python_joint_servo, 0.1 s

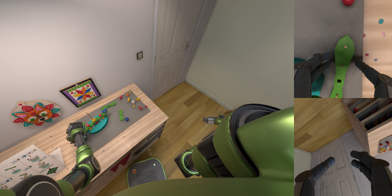R joints 75 -3 110 21 -68 -148, 316 -596 209, 62 16 -76, -1 98 20, 35, tips 0 -27 146, 12 25 147, -12 26 147. L joints 26 13 69 -40 -76 -93, 473 483 39, 0 0 -100, -24 97 -1, 53, tips 0 36 145, 12 -34 147, -12 -35 147. Torso joints 816. Base. Camera 104 -20 963, 58 -16 -80, -26 -97 0
right.servo_j([1.302, -0.056, 1.921, 0.370, -1.180, -2.587])
right.gripper.move(0.035)
right.move_thumb(0.000, -0.027, 0.146)
right.move_index(0.012, 0.025, 0.147)
right.move_middle(-0.012, 0.026, 0.147)
left.servo_j([0.446, 0.220, 1.206, -0.699, -1.327, -1.632])
left.gripper.move(0.053)
left.move_thumb(0.000, 0.036, 0.145)
left.move_index(0.012, -0.034, 0.147)
left.move_middle(-0.012, -0.035, 0.147)
torso.move(0.816)
base.move(0.000, 0.000, 0.000)

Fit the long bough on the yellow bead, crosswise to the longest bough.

right.move_index(0.012, 0.026, 0.147)
left.servo_j([0.445, 0.226, 1.162, -0.705, -1.299, -1.605])
left.gripper.move(0.046)
left.move_thumb(0.000, 0.031, 0.145)
left.move_index(0.012, -0.030, 0.147)
left.move_middle(-0.012, -0.030, 0.147)
